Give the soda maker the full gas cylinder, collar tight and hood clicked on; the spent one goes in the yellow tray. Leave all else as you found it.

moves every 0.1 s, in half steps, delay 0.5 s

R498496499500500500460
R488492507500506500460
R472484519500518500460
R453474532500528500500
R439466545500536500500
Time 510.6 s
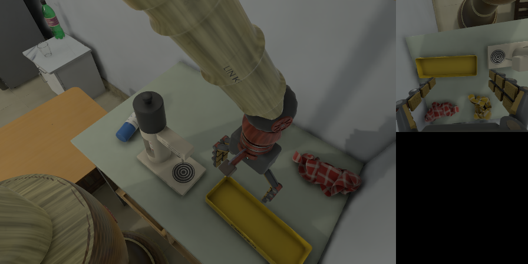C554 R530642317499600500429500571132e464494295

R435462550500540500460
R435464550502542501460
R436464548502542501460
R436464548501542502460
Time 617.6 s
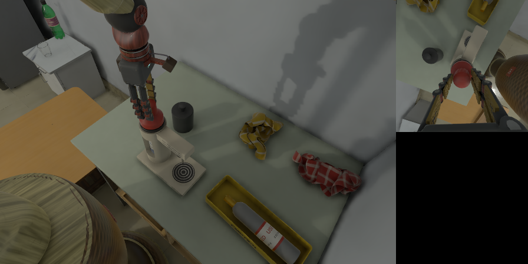C554 R467630367500600500478500402050e428486305

R499498496500532500500
R499496496502564501500
R501496498502592501500
R501498498499604502460
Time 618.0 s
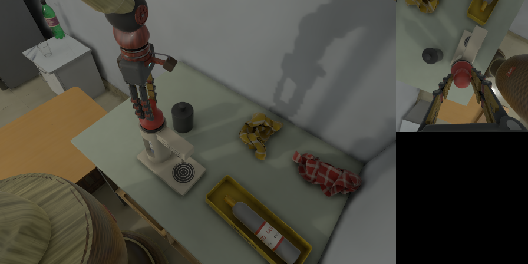C554 R468630368500600500477500403050e428486305

R499498496499606502460
R499498496502606501500
R499498496502606501500
R499498496502608501500
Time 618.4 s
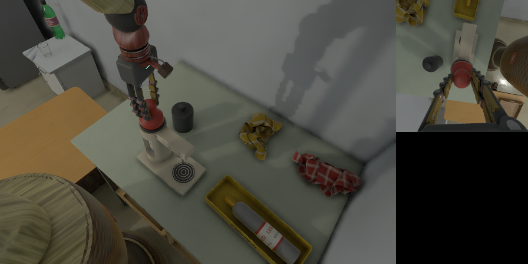C554 R468630367500600500444501417044e428486305

R499498498500608500500
R499498498502606501500
R499498496502606501500
R499498498501606502500
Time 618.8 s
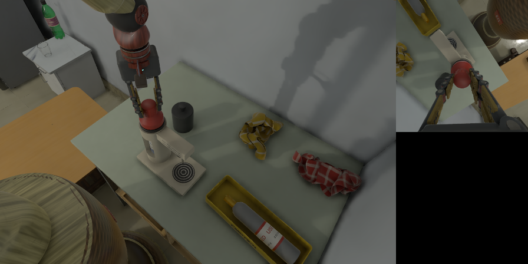C554 R468630367500600500401500483040e428486305

R499498498501608502500
R499498498502608501500
R499498498502606501500
R501498498504606501500
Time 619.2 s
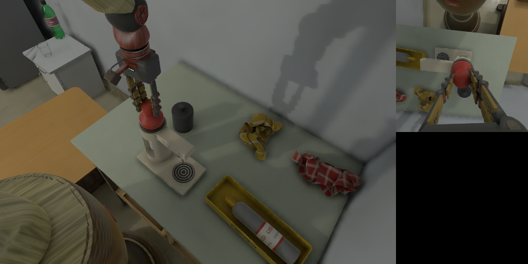C554 R468630367500600500420501560040e428486305

R501498498504608501500
R501498498504608501500
R501498498504608501500
R501498498504606499500
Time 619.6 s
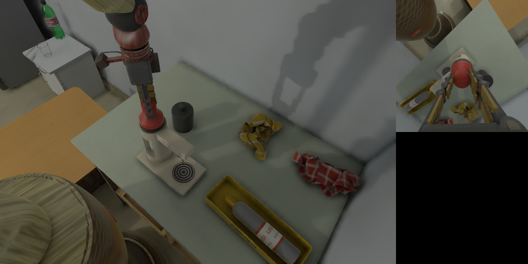C554 R468630367500600499489501599040e428486305

R501498498502602499500
R501498498502588499500
R501498498502568499500
R501498498502546499500
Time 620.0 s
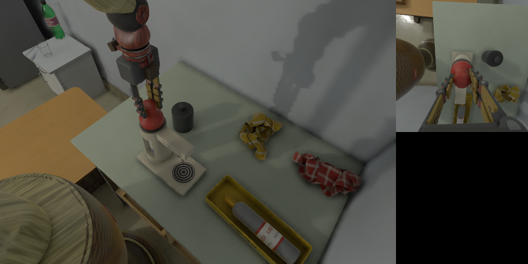C554 R468631367500600499565501576040e428486306

R501498496502528499500
R501498496502516499500
hold
hold
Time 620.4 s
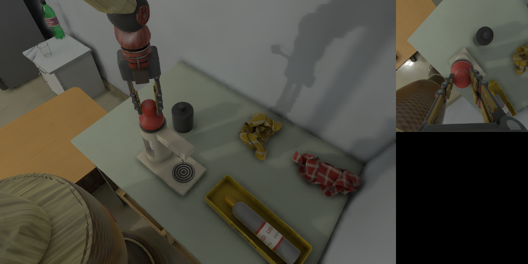C554 R468631367499600499599501516040e428486306

R501498496500502500516
hold
hold
hold
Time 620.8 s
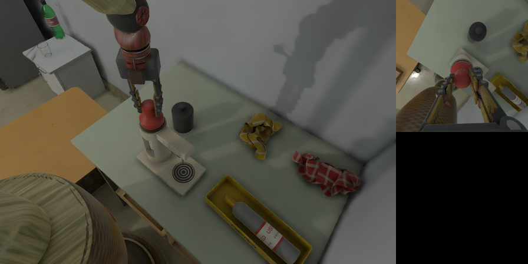C554 R468631367500600500600500498040e428486305

hold
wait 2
R499492498
R499472498
R501452498
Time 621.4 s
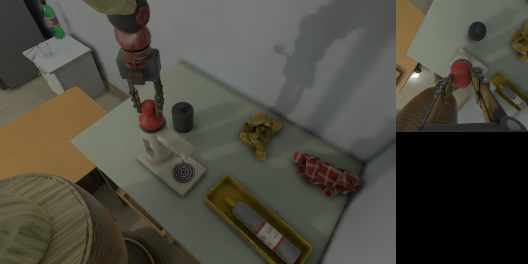C554 R468631367499600500600501497048e428486305

R505442506
R511448518
R525470543
R535500560
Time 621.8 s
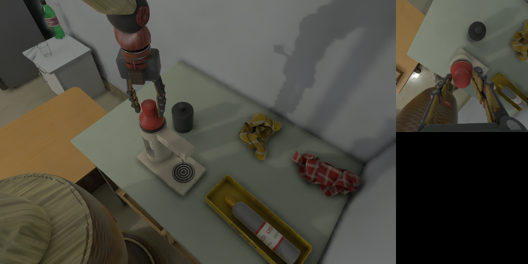C554 R468630367500600500600500497056e428486305

R538530563
R535552558
R531566551
R528570548
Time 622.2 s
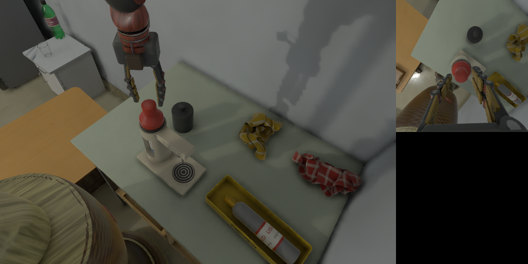C554 R469620370500600500600500497056e426484301

R528572548
R527574550
R528574548
R528570546
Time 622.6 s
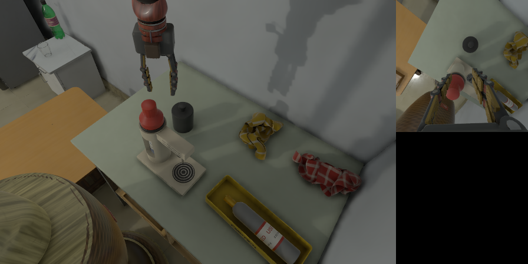C554 R477626383499600499600501497056e434489315

R523556536
R516540525
R509518511
R504504501
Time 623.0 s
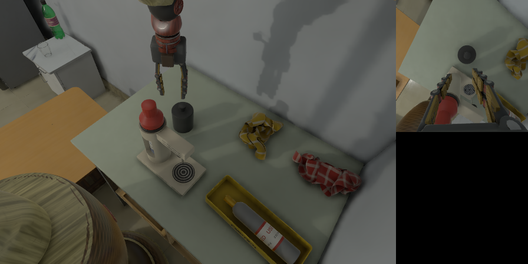C554 R483642395499600499600501497056e443501330

hold
hold
hold
hold
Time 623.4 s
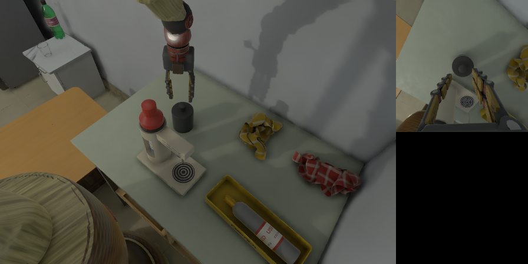C554 R488655404499600499600501497056e449511340

hold
R499518498501500498490
R499538498
R499552498
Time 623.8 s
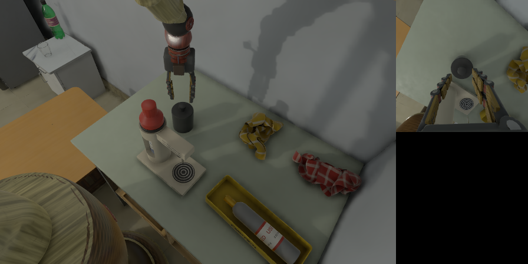C554 R489656404500600500600500497056e449512341

R501550498
R499542496
R497528495
R497512497
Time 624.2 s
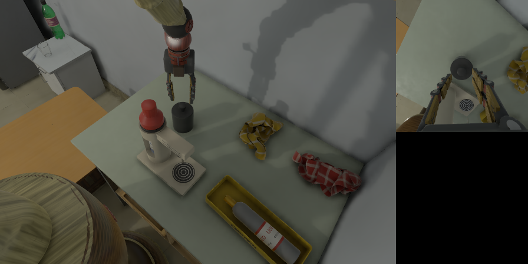C554 R488659404500600500600500497056e450513341

R499500498
hold
hold
hold
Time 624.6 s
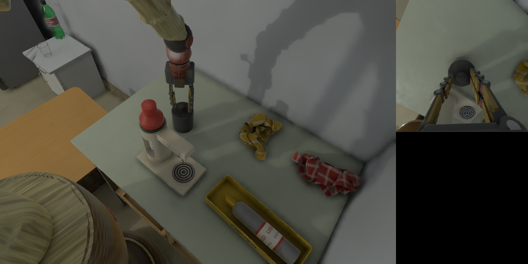C554 R488670404500600500600500497046e452519346

hold
R501496498
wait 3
R501498498500500500460
R501498498500500500460
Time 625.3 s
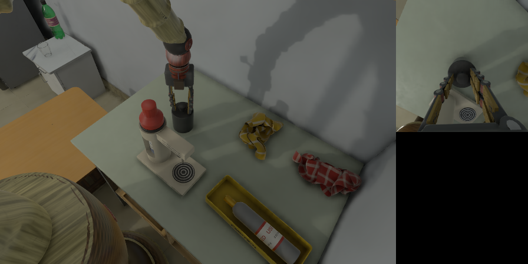C554 R488671404500600500600500497046e452521346

R501496498500500500460
hold
hold
R499496496502500501460
R499496496502500501464
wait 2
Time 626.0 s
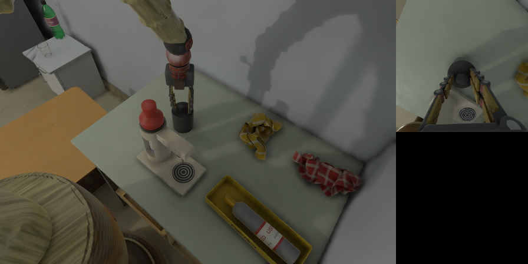C554 R488671405500600500600500497046e453521347

hold
hold
hold
R501482498
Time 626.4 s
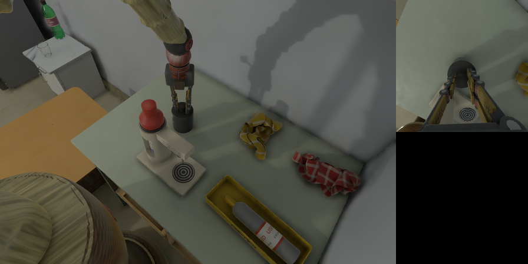C554 R488671404500600500600500497028e453520346

R499454498
R495424494
R489404488
R484394485
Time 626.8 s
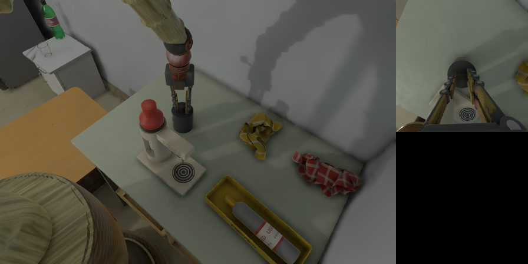C554 R488671404500600500600500497028e453521346

R478392481
R475392480498500501500
R471394477
R471394477
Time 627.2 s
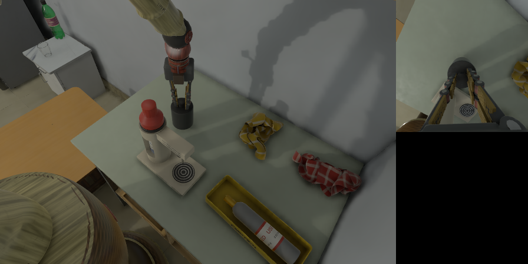C554 R488663404500600501600500497027e450515343

R473394478
R473394478
R473394478
R472396473
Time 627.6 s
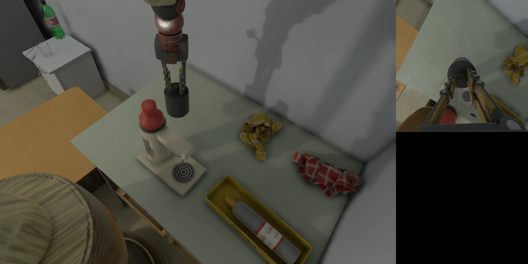C554 R484640401501600501600499497027e442501331

R470398466
R471412450
R475436428
R482466413
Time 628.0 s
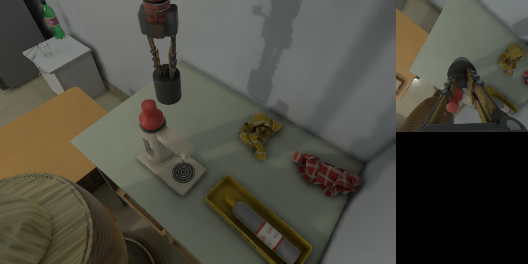C554 R477617397501600501600499497027e434490319

R488496411
R493512423
R496516443
R497510466
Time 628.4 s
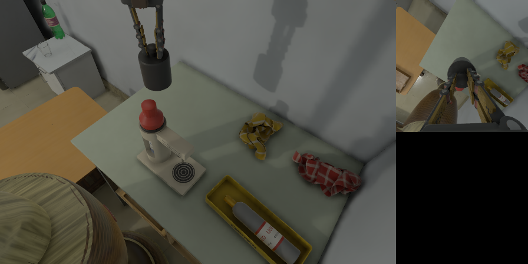C554 R471596389501600501600499497027e425482305

R499502483
hold
hold
hold
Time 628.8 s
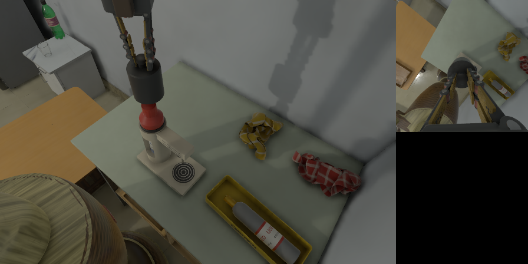C554 R468594372500600501600500497027e419479291

hold
hold
hold
hold
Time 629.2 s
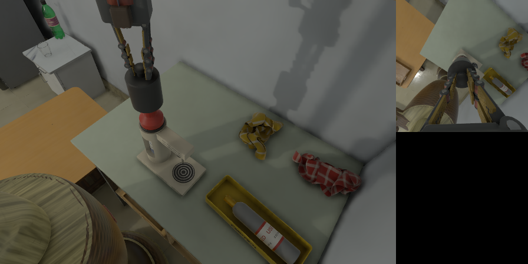C554 R468596368500600500600500497027e417478288

R501514496
R501534496
R501556496
R501566498
R499566498
R499556496
R499542496
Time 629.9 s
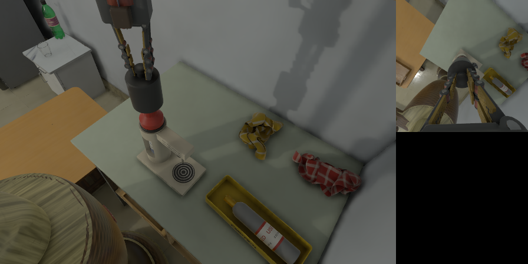C554 R468597367500600500600500497027e418479289

R499530496
R499522496
R499518496
R501516496
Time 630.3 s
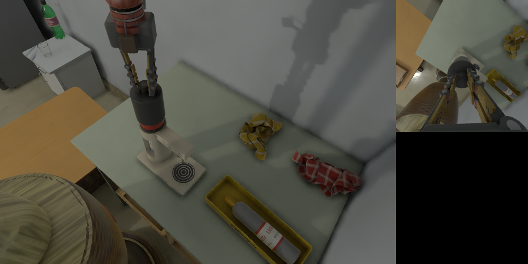C554 R468611368500600500600500497027e422481295

R501524498
R501528498
R501530496
hold
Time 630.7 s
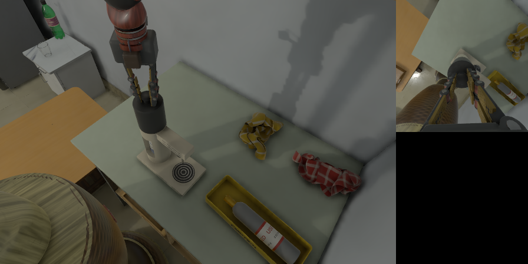C554 R468619367500600500600500497027e424483299

hold
R501520496
R499508496
R499500496
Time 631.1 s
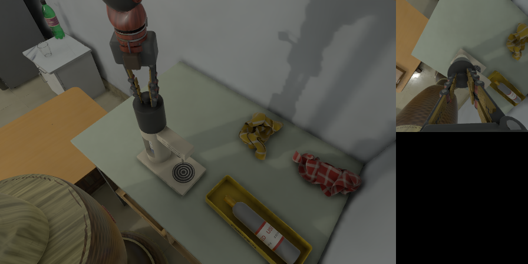C554 R468620367500600500600500497027e425483300

R501494496
R501496496
R501498496
hold
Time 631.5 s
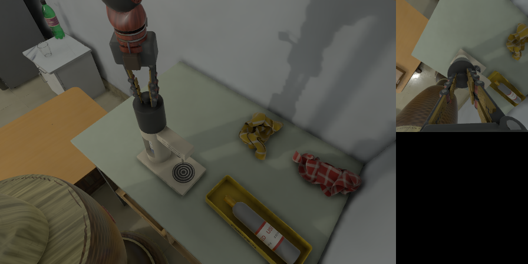C554 R468620367500600501600500497027e425483300

hold
R499496496
hold
hold
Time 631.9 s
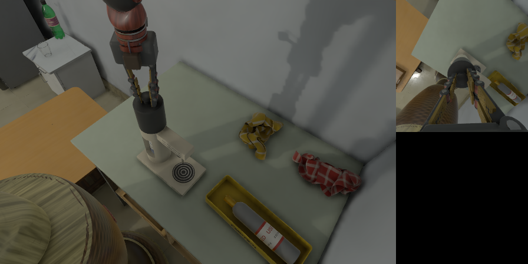C554 R468620367500600500600500497027e424483299

hold
R499496496500500500528
hold
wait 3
R501498498
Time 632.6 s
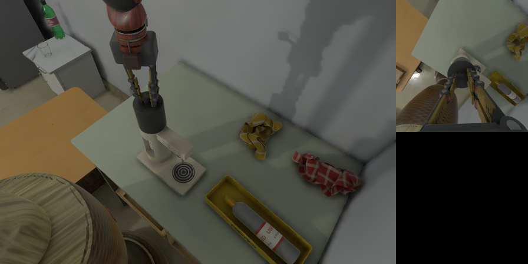C554 R468620367500600500600500497027e424483299

hold
hold
R501488498
R501470496
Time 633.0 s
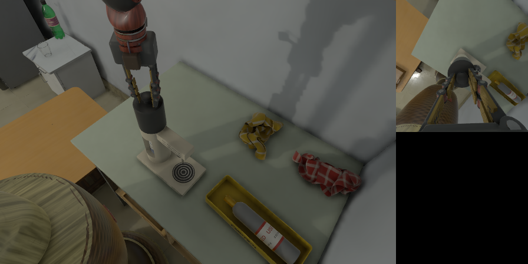C554 R467620367500600500600500497041e424483299

R498452493
R494438486
R486436475
R475448457
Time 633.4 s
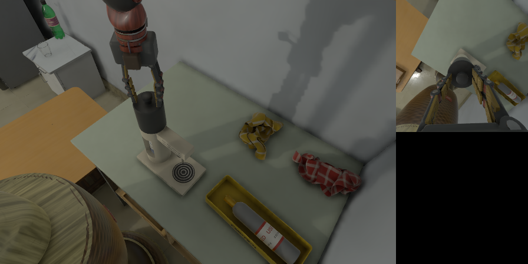C554 R468620367500600500600500497056e424483299

R467466442
R464476437
R464484439
R469490449
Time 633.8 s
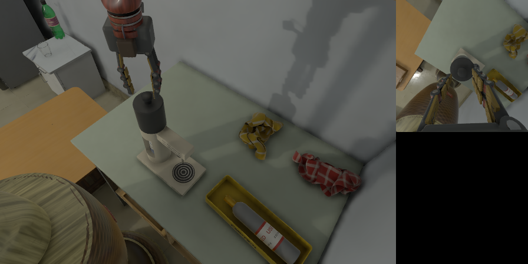C554 R467609366501600501600500497056e421481293

R479494465
R490496483
hold
hold
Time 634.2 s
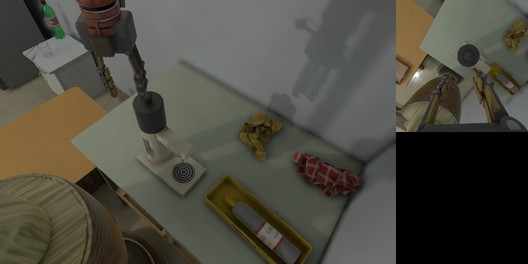C554 R459602354501600501600499497056e412478280

hold
hold
hold
hold
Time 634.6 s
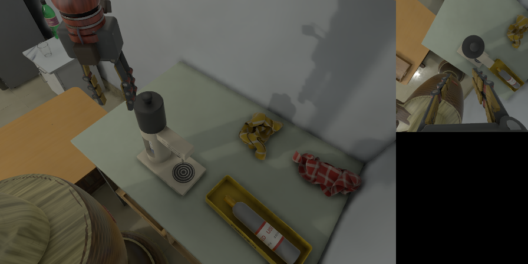C554 R455601348500600500600500497056e407478272

hold
hold
hold
hold
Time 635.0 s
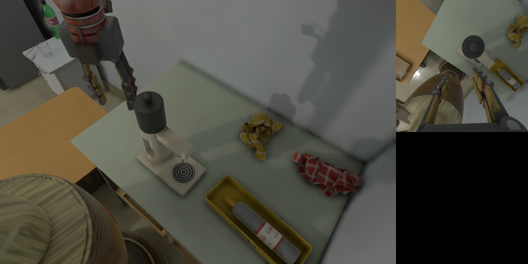C554 R456601348500600500600500497056e407478272

hold
hold
hold
hold
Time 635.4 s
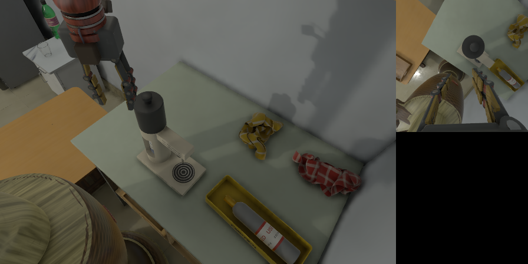C554 R456601348500600500600500497056e407478272

hold
hold
hold
hold
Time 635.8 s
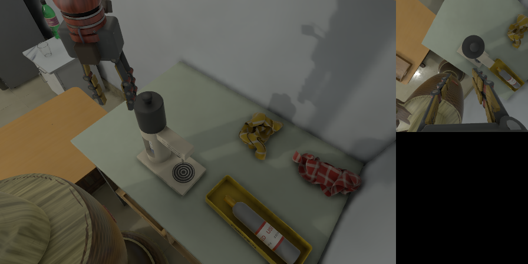C554 R456601348500600500600500497056e407478272

done
